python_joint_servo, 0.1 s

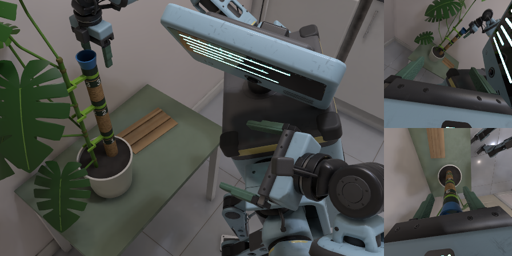R joints 151 23 -110 72 -56 97 166, 545 -152 580, 1 1 -100, -86 50 0, 70. L joints 90 100 29 135 -35 83 64, 157 257 724, 71 -52 -47, -34 -84 41, 110. Torso joints 433. Base. Camera 224 615 1226, 4 -64 -77, -100 -8 2
right.servo_j([2.640, 0.394, -1.911, 1.260, -0.985, 1.690, 2.898])
right.gripper.move(0.070)
left.servo_j([1.577, 1.743, 0.509, 2.355, -0.613, 1.455, 1.112])
left.gripper.move(0.110)
torso.move(0.433)
base.move(0.000, 0.000, 0.000)

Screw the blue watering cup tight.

right.servo_j([2.710, 0.516, -1.948, 1.416, -0.982, 1.705, 2.859])
left.servo_j([1.578, 1.741, 0.509, 2.354, -0.613, 1.457, 1.112])
